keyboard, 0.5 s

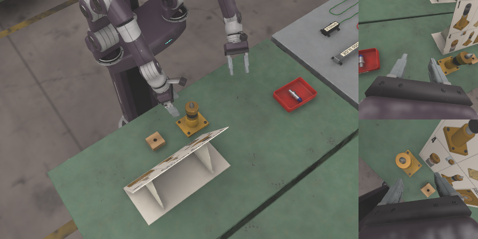R -72 1154 812, 33 94 -3, 7 -5 -100, 80. L 199 1159 981, 11 64 -76, -99 0 -15, 56. Base. Camera 1379, -4 84 54, 100 5 0

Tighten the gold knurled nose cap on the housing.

R> a56 r15 s40 e12 l17
